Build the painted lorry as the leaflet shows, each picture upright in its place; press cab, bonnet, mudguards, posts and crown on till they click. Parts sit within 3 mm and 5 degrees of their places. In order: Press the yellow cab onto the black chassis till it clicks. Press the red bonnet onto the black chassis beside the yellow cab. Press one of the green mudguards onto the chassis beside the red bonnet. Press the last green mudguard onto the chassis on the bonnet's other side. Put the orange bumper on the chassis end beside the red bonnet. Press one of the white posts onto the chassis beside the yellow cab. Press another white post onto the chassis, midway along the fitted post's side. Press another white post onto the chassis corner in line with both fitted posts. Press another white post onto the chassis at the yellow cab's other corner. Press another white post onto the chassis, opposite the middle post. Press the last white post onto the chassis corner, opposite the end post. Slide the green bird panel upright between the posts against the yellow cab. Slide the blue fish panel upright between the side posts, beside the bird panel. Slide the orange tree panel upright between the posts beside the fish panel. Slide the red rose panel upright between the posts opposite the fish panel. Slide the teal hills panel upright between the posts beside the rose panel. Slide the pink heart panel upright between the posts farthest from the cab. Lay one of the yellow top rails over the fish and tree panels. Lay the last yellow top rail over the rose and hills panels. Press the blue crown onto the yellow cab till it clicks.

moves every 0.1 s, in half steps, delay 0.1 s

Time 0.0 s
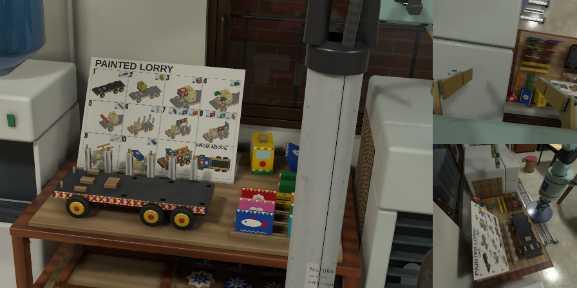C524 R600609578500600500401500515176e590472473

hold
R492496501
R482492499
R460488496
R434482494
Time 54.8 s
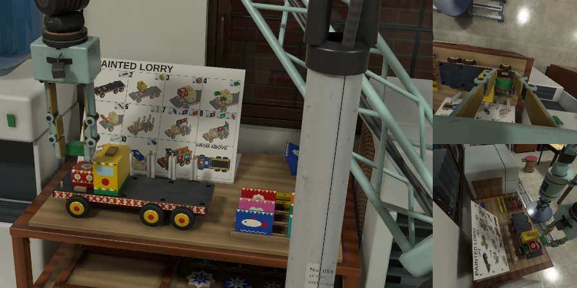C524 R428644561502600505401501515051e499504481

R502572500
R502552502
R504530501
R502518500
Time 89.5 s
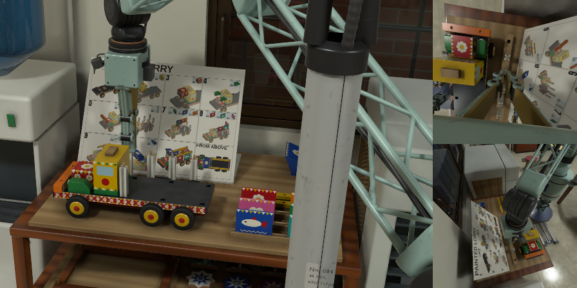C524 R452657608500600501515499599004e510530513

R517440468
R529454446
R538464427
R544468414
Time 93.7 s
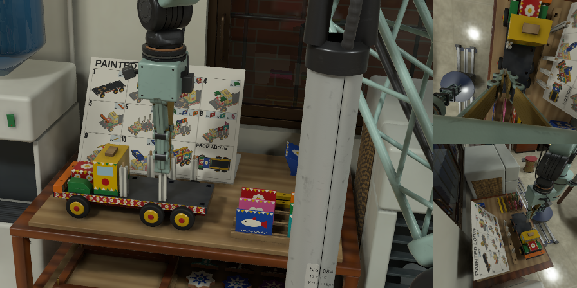C524 R476649561500600501515499599004e526490483

hold
R500496500
R500498500500500500507
hold
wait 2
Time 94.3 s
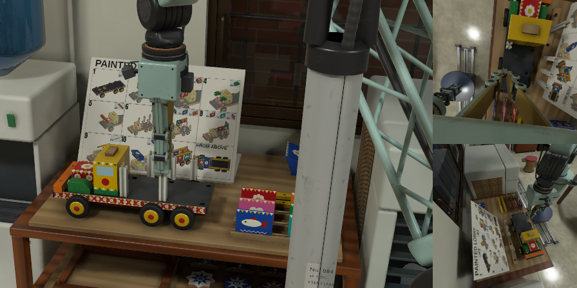C524 R476649561500600501515499599013e526490483

R500500500
R500490500
R500480502
R501478508
R501482518
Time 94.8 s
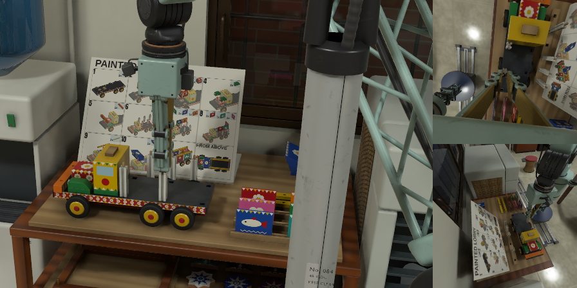C524 R476646561500600501515499599013e526489482

R502492537
R503498559
R506506580
R508512590
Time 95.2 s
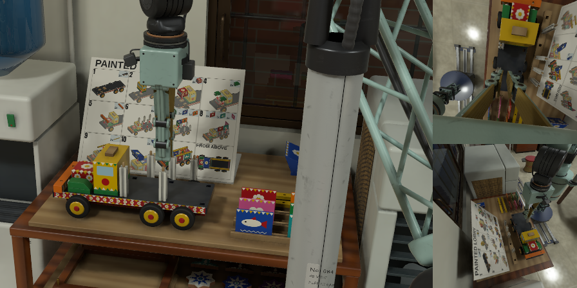C524 R477644571500600500515500599013e527494489

R506520594
R506526594
R505528586
R505528574
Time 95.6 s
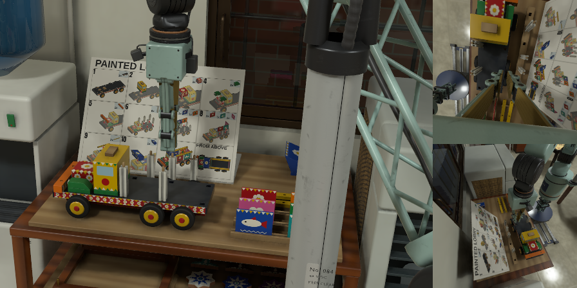C524 R478647589500600499515501599013e526504500

R503524557
R502520539
R503510523
R502506514
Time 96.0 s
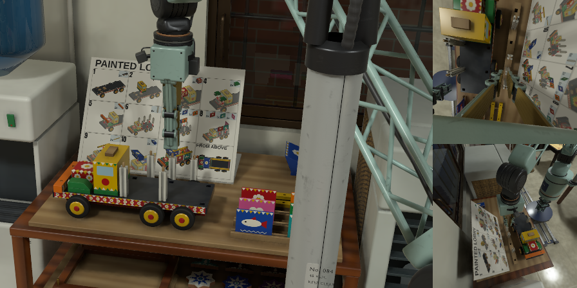C524 R479652602500600499515501599013e525514509

hold
R500502502
hold
R500502500
